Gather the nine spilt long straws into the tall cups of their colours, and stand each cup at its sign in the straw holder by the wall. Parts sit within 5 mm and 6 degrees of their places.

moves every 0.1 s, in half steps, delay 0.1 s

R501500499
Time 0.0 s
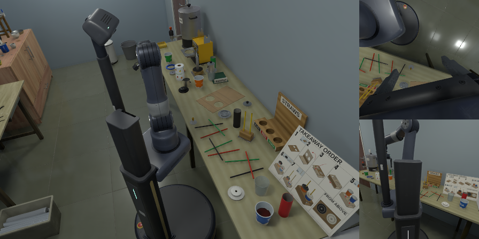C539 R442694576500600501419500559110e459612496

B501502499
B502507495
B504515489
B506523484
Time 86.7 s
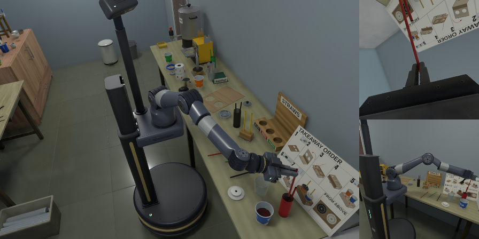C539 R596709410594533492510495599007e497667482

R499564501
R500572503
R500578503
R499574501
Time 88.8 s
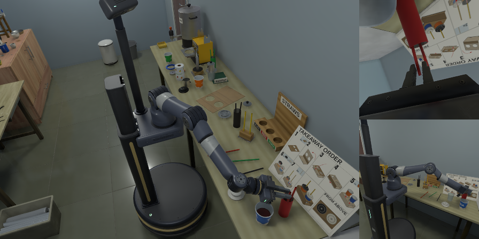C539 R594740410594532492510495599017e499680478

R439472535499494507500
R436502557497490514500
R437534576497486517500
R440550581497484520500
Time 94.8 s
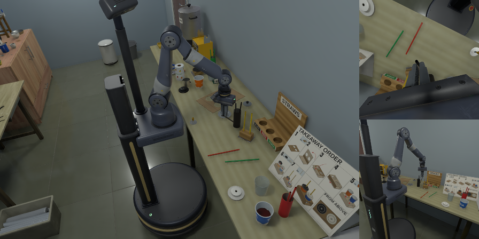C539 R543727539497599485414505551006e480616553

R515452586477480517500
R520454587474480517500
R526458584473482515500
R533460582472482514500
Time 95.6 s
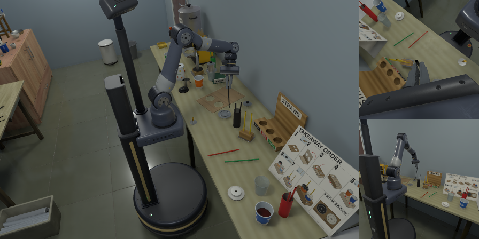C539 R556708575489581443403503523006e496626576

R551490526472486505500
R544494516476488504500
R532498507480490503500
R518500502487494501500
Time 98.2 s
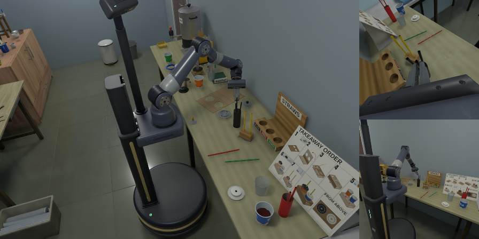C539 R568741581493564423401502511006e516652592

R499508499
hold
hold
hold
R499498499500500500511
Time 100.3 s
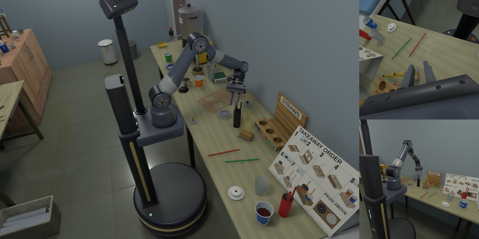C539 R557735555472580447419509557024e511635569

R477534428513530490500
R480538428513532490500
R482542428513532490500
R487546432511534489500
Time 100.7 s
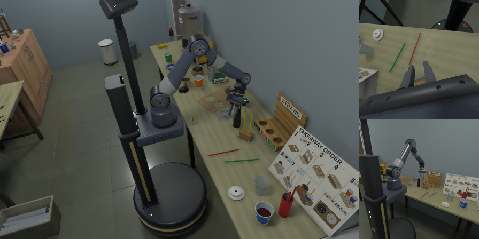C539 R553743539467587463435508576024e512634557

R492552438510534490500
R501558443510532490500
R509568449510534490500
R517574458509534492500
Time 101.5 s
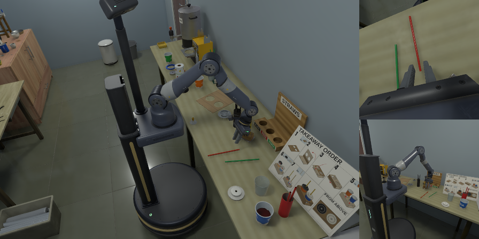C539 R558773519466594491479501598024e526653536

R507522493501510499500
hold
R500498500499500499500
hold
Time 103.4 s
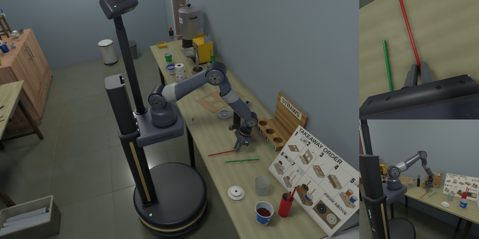C539 R558787518467594494483500599011e531662533

R499502501
hold
hold
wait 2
R499498499500500500497
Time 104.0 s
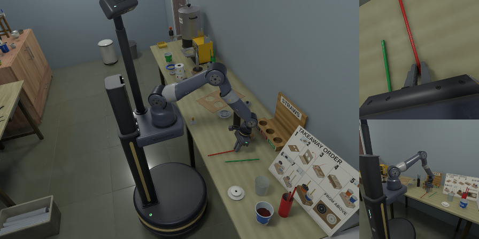C539 R558787519467594494483501599011e531662534

hold
hold
hold
R499488501
R500468500
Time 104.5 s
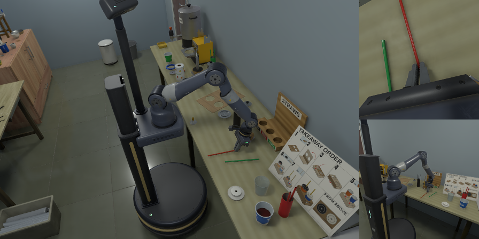C539 R558787518467594494483501599007e531662534

R504450490500500494500
R513436470500500486500
R522430451502502479500
R528430437503504472500
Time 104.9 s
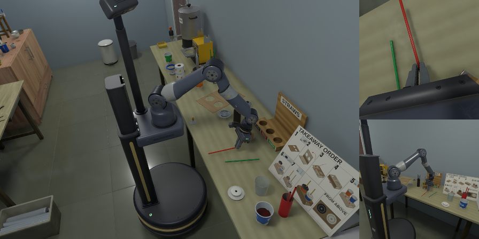C539 R561775514474596494483502599007e524651531

R531434428502504467500
R532436424503504466500
R532436424503502466500
R532434421502504465500
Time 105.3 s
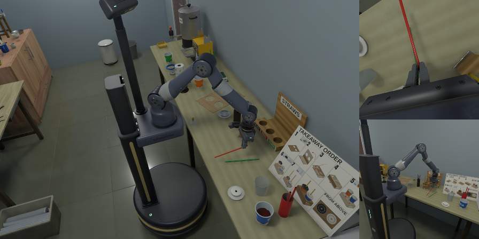C539 R568760498498600497486503599007e513642524

R532436421502504465500
R531436420502504465500
R531436420499504465500
R529436418500506463500
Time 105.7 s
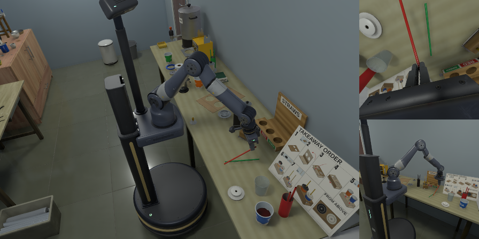C539 R575746480525597498490504599007e504637517

R528438420500506463500
R528438420500504463500
R526442424499504465500
R525444423499506465500
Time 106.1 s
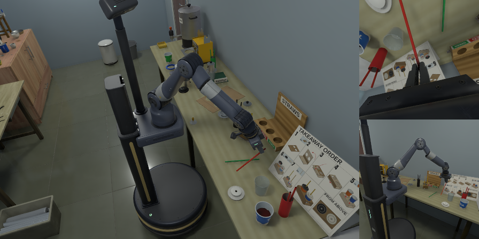C539 R581732463550586498495506600007e498637510

R525444423499506465500
R522448425499506465500
R522450425500506463500
R522452425500506463500
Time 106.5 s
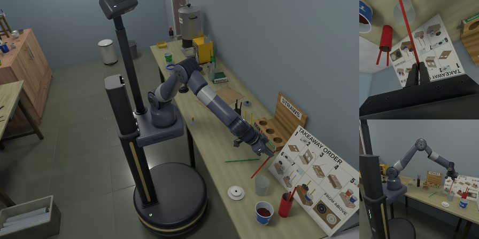C539 R587720445571570495501507600007e495640503

R521456427499506465500
R521458427498506463500
R519462431499506465500
R516468437499506467500
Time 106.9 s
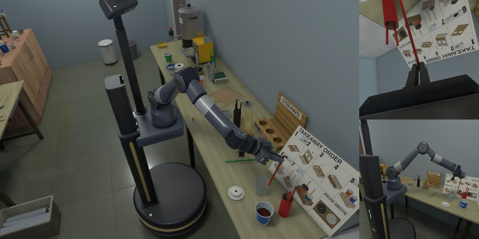C539 R591711429587548492506506600007e495648494

R515474446498504472500
R510482459497504477500
R506488475499502484500
hold
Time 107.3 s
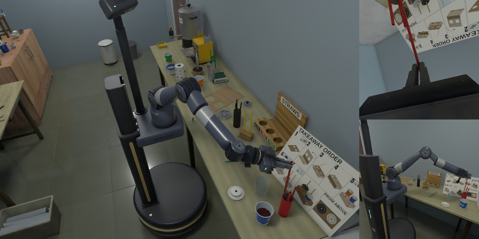C539 R594706418595531489510505599007e496656488

hold
hold
hold
hold
hold
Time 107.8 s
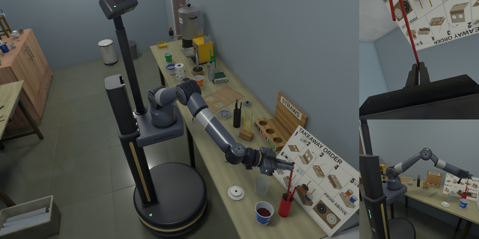C539 R595706417595529489510505599007e496656488

R500498503
R501498504
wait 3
R496516501
R496536501501500501500
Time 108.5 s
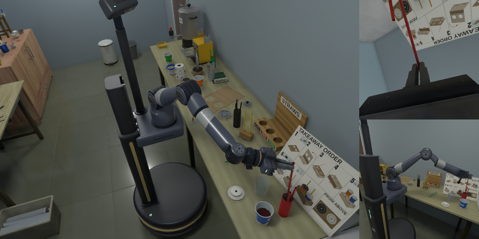C539 R595706418595529489510505599007e496656488

R496554501
R499564501
R499576501
R500578503
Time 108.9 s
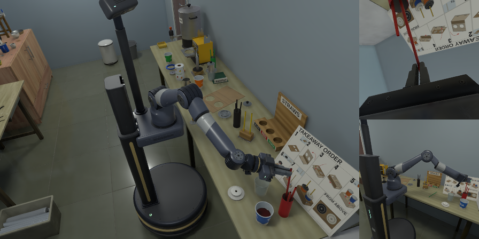C539 R595719417595530489510505599007e498663485

R499574501
R499570501
R499558501
R499548504
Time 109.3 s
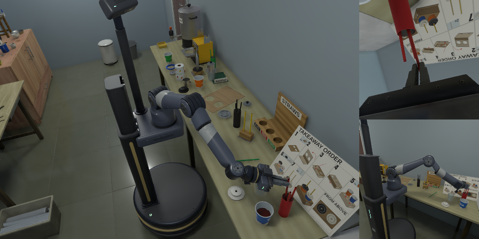C539 R595736417595530489510505599007e500673481

R499530501
R499518501
R499508501
hold
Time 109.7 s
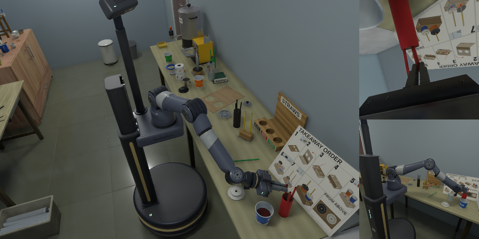C539 R595742417595530489510505599007e501676480

hold
hold
R499498501500502500510
hold
hold
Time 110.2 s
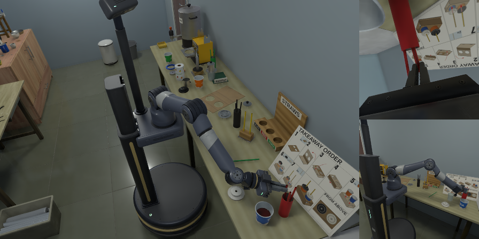C539 R595742417595530488511505599012e501676481

hold
R491490503
R480474505
R464462512499498501500
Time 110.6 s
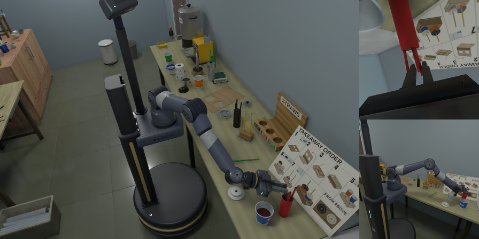C539 R594741417595530488511505599017e500673481

R450462523500498506500
R450486540503496511500
R458530563504492518500
R468560573504492524500
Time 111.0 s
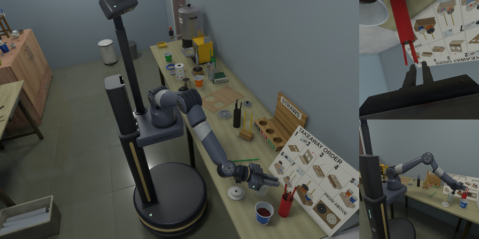C539 R584737424593536491508504600017e495661484

R477562570504492524500
R482554562505492520500
R485544548504494516500
R490528530501498510500
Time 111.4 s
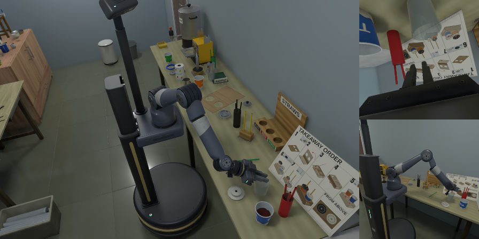C539 R579750438586550497502502600017e497659487

R494510514
hold
R501498501500498500500
hold
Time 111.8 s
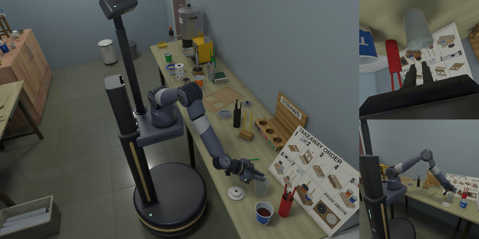C539 R578753440585553497502502600017e497658487

hold
B499503500
B498511500
B496522500
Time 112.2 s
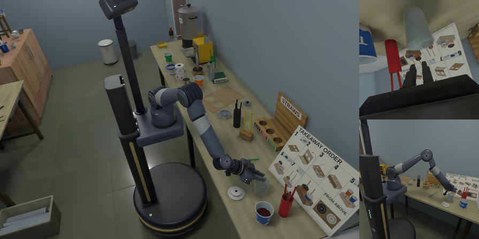C539 R578753441585553498501502600017e496659489

R497496506 B494533500
B492542500
B490550499
B489556499
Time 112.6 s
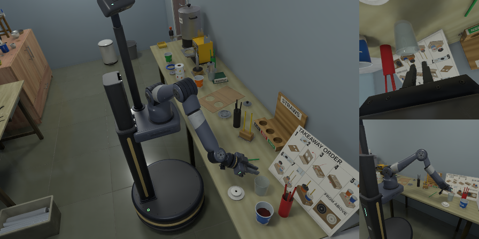C539 R570753456585553498501502600017e488658505

B488561500
R499498501 B487563500
B487564499
B488560499
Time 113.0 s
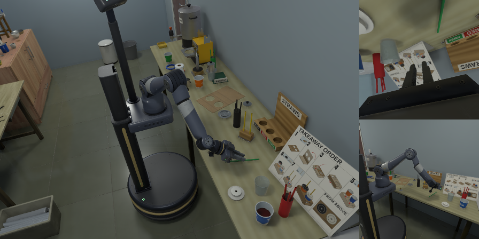C539 R557753480585553498501502600017e474658530

B489557500
B490551500
B492543500
B493534499
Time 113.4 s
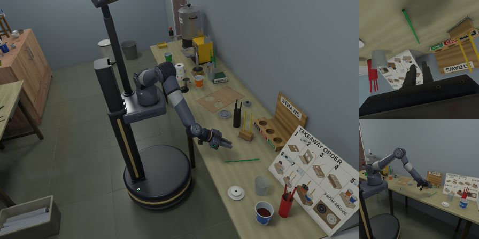C539 R545753501585553498502502600017e464659550

B495522500
B498511500
hold
hold
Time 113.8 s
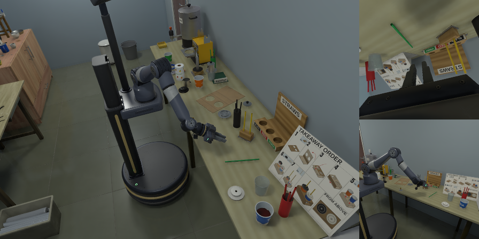C539 R541753509585553498502502600017e461658556

hold
hold
R499500501500500500507
R500512494500500506500
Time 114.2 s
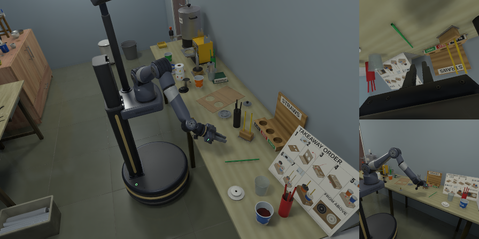C539 R541753509585553498502502600017e461659555

R500528486500498511500
R502544476501496516500
R502554470501498518500
R502560467500498520500
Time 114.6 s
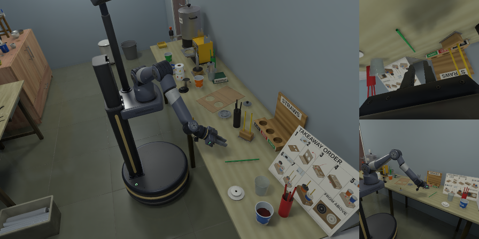C539 R542761504579561500500501600024e463666552

R500558469500496520500
R500548475500498517500
R500534483498500513500
R499518493499500507500
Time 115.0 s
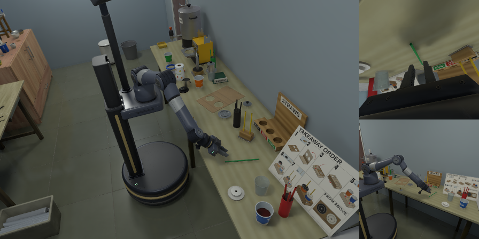C539 R542773498570571501498501600024e465676550

R499504499500500503500
hold
hold
hold
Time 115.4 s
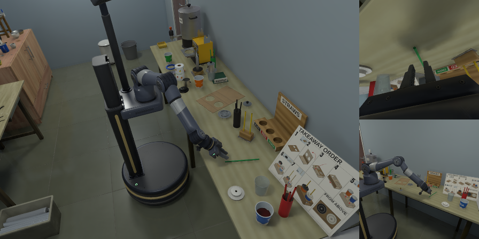C539 R542774497568573501498501600024e466677549

hold
hold
R500496500
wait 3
R503520503
R508542503
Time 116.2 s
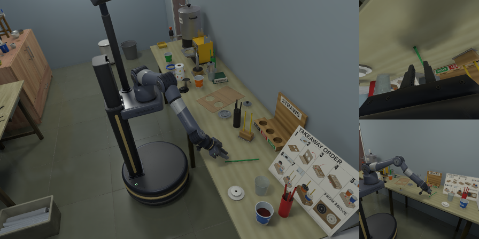C539 R543776497569573501498501600024e466679549

R510546502
R507534501500500500487
R504524501
R501514501
